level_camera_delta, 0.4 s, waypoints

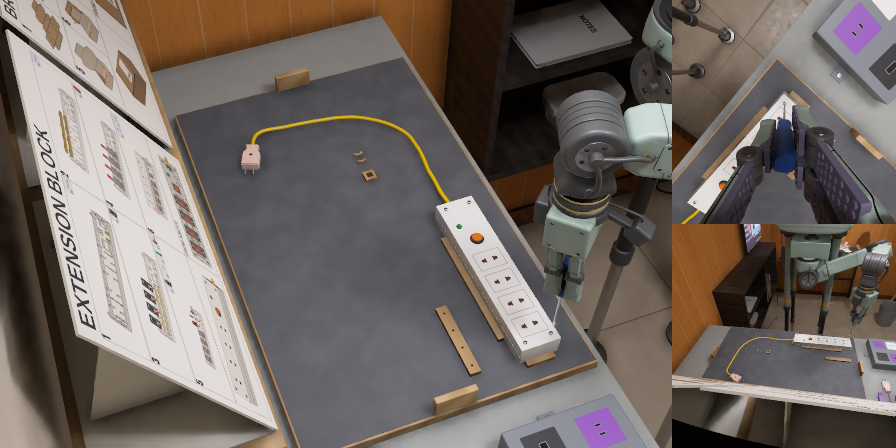R 264 951 714, 5 100 -2, -48 1 -88, 13. Base. Camera 1124, -2 76 65, 100 2 0

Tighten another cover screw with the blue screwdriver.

R498519499502504502492 B500500500
